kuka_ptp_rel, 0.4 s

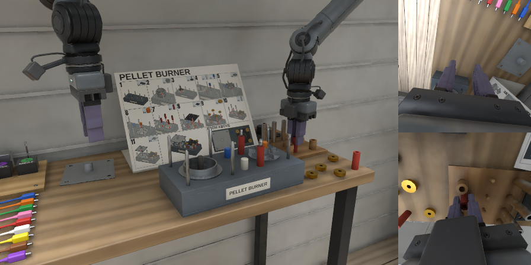R joints 67 51 -121 99 -42 -21 28, 336 -306 51, 0 0 -100, 97 26 0, 17. L joints 81 62 -122 132 -60 -29 70, 258 279 187, 0 0 -100, 99 12 0, 36. Torso joints 665. Base. Camera -367 312 373, 88 -37 -31, -40 -92 -3

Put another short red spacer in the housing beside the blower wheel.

R: PTP_REL {A1 5.49, A2 5.18, A3 2.50, A4 9.62, A5 -8.02, A6 -1.20, A7 4.59}
R: GRIP(8.7)
